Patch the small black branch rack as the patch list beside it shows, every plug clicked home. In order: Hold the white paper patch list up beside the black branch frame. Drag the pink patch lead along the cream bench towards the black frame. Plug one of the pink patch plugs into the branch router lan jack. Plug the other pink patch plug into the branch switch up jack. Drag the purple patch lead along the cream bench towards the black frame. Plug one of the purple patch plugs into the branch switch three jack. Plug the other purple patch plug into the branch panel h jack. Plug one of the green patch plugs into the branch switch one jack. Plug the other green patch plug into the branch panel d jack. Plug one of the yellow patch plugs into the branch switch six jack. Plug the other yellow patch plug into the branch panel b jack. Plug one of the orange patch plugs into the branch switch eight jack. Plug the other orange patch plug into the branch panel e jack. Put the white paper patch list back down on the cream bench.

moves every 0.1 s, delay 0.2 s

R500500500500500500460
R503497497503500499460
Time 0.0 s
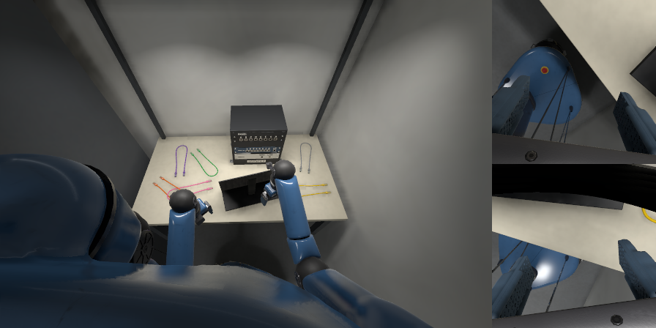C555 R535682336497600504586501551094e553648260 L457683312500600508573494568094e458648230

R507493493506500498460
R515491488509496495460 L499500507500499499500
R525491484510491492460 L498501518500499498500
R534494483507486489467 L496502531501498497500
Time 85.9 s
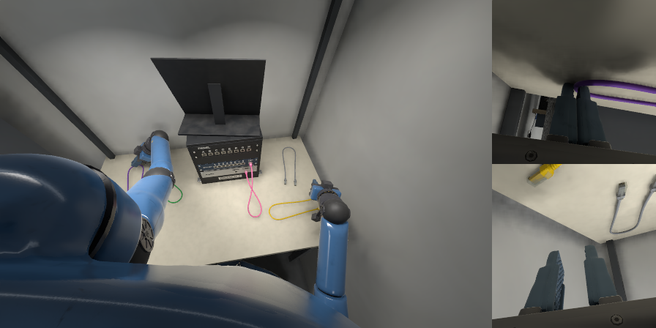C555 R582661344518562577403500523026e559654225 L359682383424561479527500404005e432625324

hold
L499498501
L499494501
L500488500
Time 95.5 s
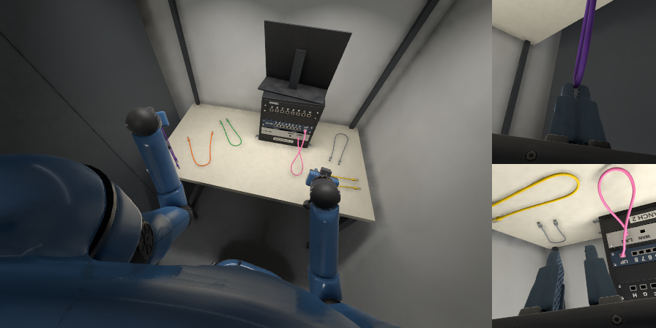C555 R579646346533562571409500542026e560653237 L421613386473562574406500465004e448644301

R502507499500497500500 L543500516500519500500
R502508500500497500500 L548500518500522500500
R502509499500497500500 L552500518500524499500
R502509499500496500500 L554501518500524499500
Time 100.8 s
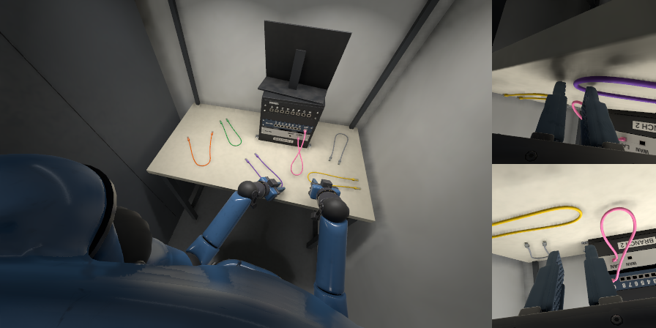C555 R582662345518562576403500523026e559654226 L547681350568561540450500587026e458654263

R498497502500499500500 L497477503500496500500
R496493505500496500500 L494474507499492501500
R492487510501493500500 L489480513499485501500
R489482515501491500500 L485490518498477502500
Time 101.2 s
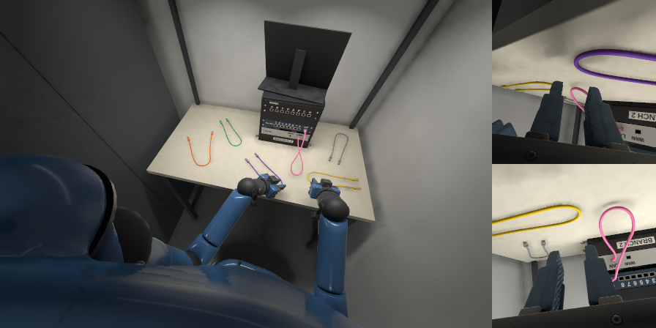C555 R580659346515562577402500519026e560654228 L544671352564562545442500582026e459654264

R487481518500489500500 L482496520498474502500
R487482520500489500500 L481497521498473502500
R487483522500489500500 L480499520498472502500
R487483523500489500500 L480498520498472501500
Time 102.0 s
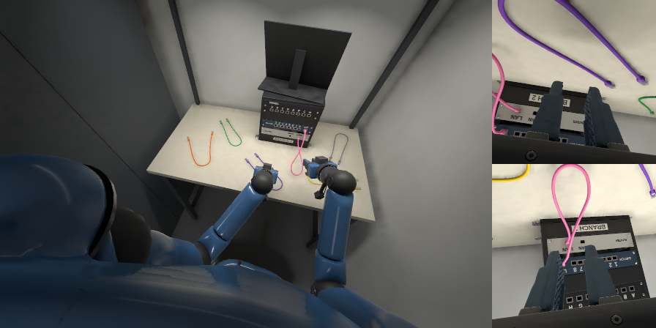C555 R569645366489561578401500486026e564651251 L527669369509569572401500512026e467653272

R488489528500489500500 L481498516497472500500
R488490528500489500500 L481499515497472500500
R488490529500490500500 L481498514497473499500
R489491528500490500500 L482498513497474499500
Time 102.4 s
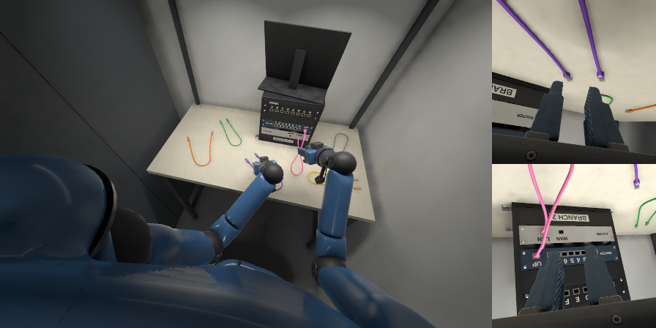C555 R565641377477561575404500471026e566646265 L520668376482572567403500474026e477650282

R491493522500492500500 L486499510498480499500
R494496515500495500500 L491499507498487499500
R497497506 L495499503499493500500
hold
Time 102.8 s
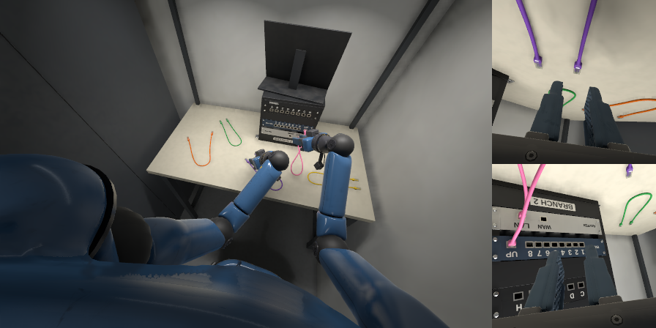C555 R561638387468562572408500460026e568640275 L513668380464574556416500446026e483646290

R500499499 L500499499
hold
L500501501500501500496
L498505504502501501500
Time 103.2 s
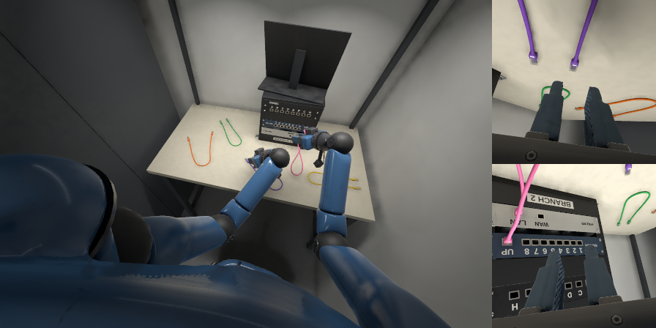C555 R561638387468562572409500460026e568640276 L513668381462574555417500444026e484645291

L494510509504500502500
L490517514506500504500
L488522518508501506500
L489523517508501505500
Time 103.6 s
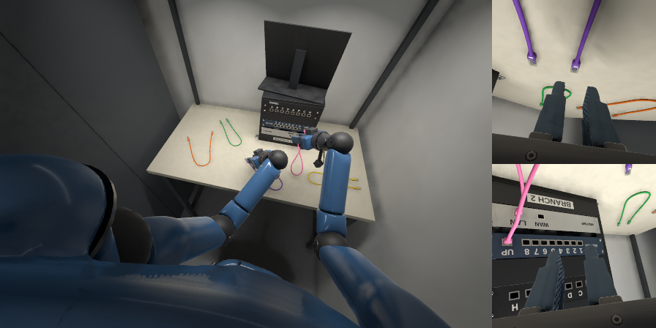C555 R561638387468562572409500460026e568640276 L511672385460570559417500444022e482646291

L491520513506500503500
L495514508503500502500
L498508503
hold
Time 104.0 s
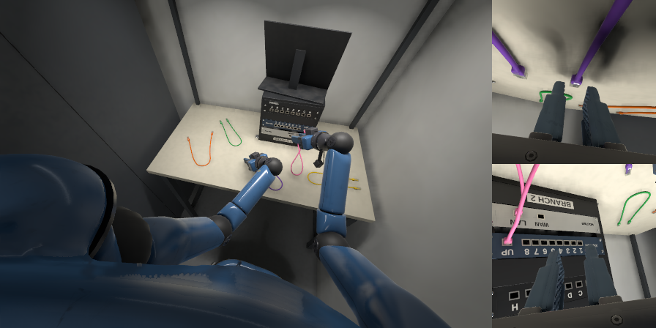C555 R561638387468562572408500460026e568640276 L507681391457562565417500445022e481646291

hold
L500500500500500500489
hold
hold
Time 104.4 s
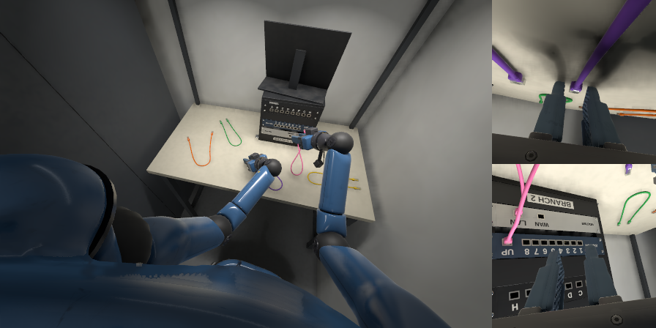C555 R561638387468562572408500460026e568640276 L507682391456562565417500445022e481646291

hold
hold
L500501500
L500503500500500500494
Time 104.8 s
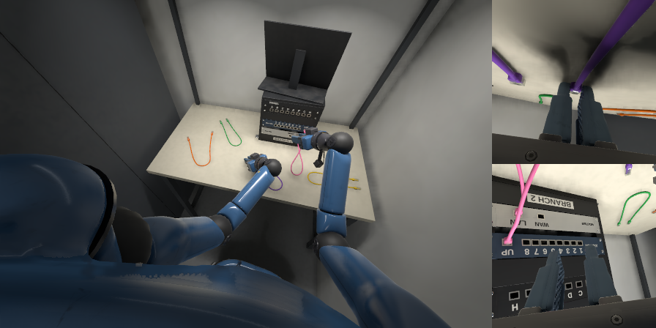C555 R561638387468562572408500460026e568640276 L507682391456562565417500445012e481646291

L500502499500500500494
L500502499499501500494
L500502500497501498500
L500502500496500497500
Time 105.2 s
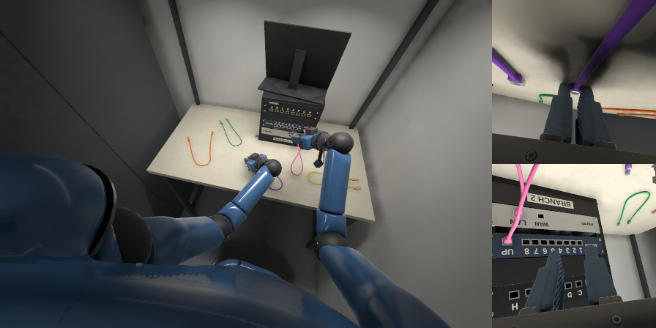C555 R561638387468562572408500460026e568640276 L507682391457561566416500445011e481646291

L500502500497500498500
hold
hold
hold
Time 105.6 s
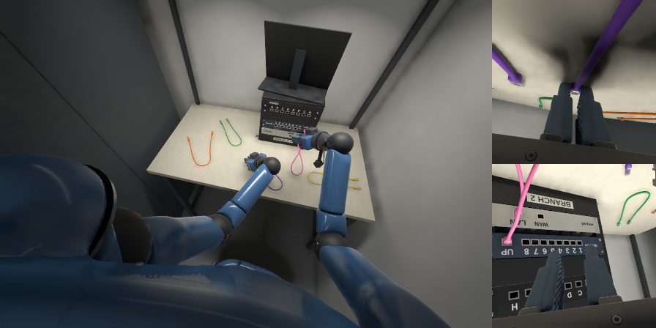C555 R561638387468562572408500460026e568640276 L507682391458565564416500445011e481646292

hold
R499501500 L500499499
R497503500 L498497499
R489509500499501499500 L494494498500502500500
R480515500497501499500 L489493496501504500500
R473521500496502499500 L486494495501505500500
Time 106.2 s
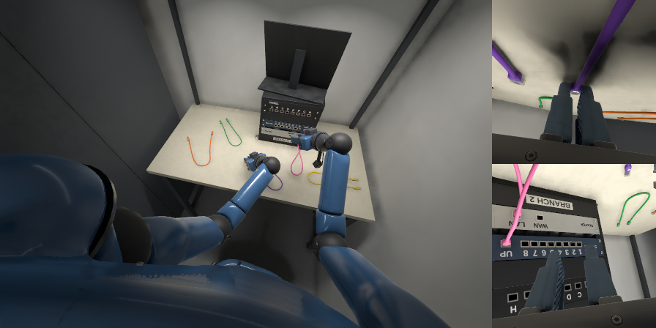C555 R558640387469562572408500460026e566640275 L505681391459565564416500447011e479647290

R469524500496503498500 L484496494501506501500
R468526500496502498500 L483496494501506501500
R469526500496502499500 L483496495501506501500
R469525500496503499500 L484496495502506501500
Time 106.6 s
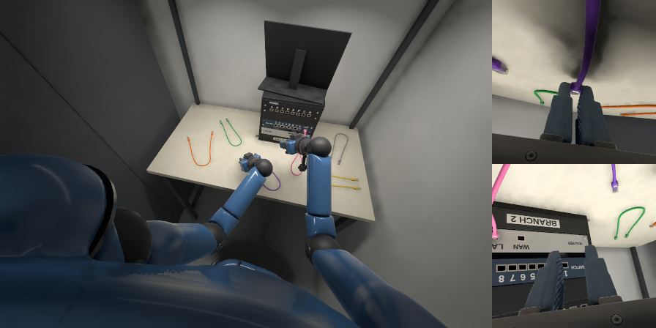C555 R545650388473567569407500463026e561642274 L499679388465564568411500454011e473650284

R469525500496503498500 L484497494502506501500
R469525500496502498500 L484497494501506500500
R470523500497502499500 L485496494501505500500
R477518500497502499500 L489497495501504501500
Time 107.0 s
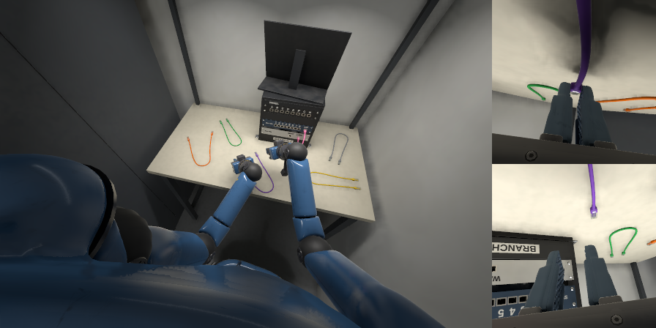C555 R530663388477573565406500467026e554642273 L491677385472562573407500464011e466652276

R485512499 L492498497501503501500
R493506499 L496499499
hold
hold
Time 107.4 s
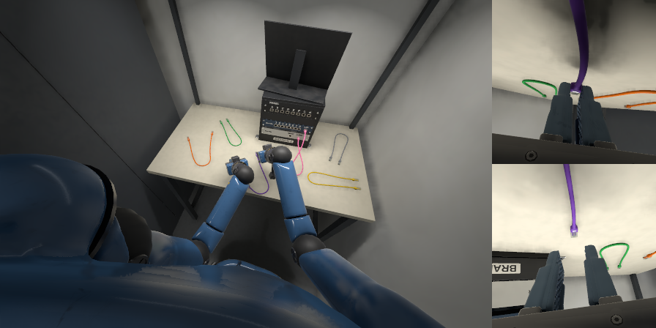C555 R524668388479574564405500469026e551641274 L488677384474561575406500467011e463653272

hold
R498504506502502500496
R496510513504504501500
R494516521507507502500
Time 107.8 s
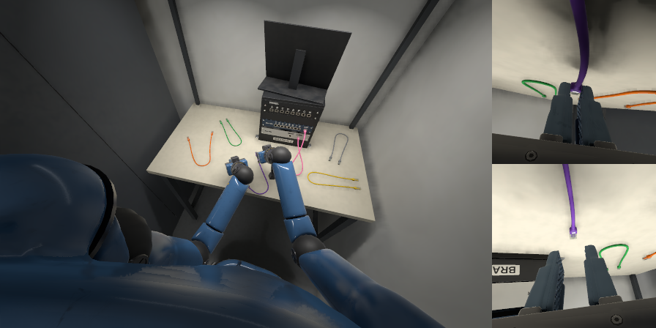C555 R524669389480573565405500470026e551641274 L488677384474561575406500467011e463653272

R492521527510509503500
R492522525509508502500
R494520519507506501500
R496514511504503501500
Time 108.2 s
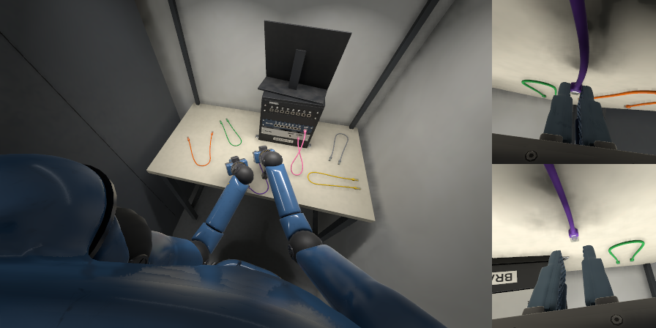C555 R521678399485565575402500481022e548638277 L488677384474561575406500467011e463653272

R498508504
R500503501
hold
hold
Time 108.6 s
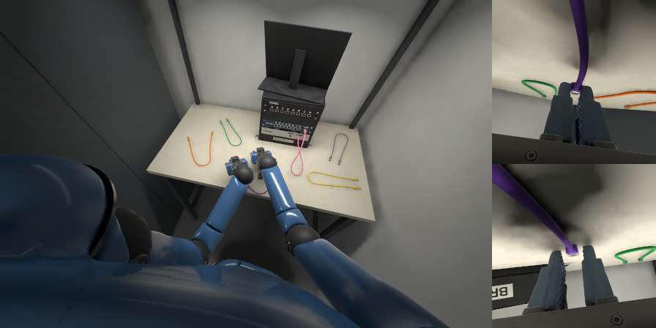C555 R520682402487562577401500483022e547636280 L488677384474561575406500467011e463653272

R500499500500500500489
hold
hold
hold
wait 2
